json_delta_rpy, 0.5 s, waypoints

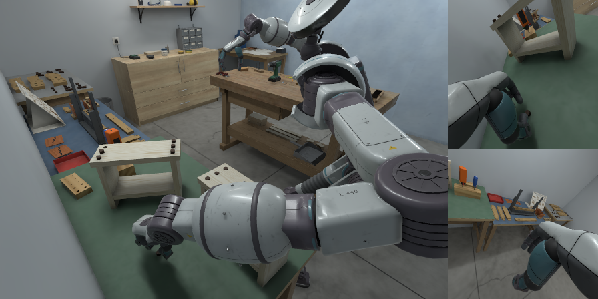R 565 -337 337, -1 0 -100, 96 27 0, 70, tips 21 13 153, 30 103 155, 6 103 155. L 472 666 29, 1 0 -100, -98 21 -1, 14, tips 24 -34 133, 26 -83 136, 9 -54 93. Base. Camera 138 998 646, 28 -80 -53, -94 -33 0

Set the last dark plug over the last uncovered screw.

{"right": {"position": {"x": -0.1, "y": 0.0, "z": 0.0}, "thumb": {"thumb_x": -0.5, "thumb_y": -0.1, "thumb_z": 0.0}, "index": {"index_x": 0.0, "index_y": 0.2, "index_z": 0.0}, "middle": {"middle_x": 0.0, "middle_y": -0.2, "middle_z": 0.0}}, "left": {"position": {"x": -3.2, "y": -0.5, "z": -30.4}, "rotation": {"roll": -0.4, "pitch": 0.6, "yaw": 0.0}, "grip": 0.11, "thumb": {"thumb_x": 0.2, "thumb_y": 0.5, "thumb_z": 0.1}, "index": {"index_x": 0.0, "index_y": -0.1, "index_z": 0.0}, "middle": {"middle_x": 0.0, "middle_y": 0.0, "middle_z": 0.1}}, "base": {"forward": 0.1, "left": 0.0, "turn_left": 0.0}}
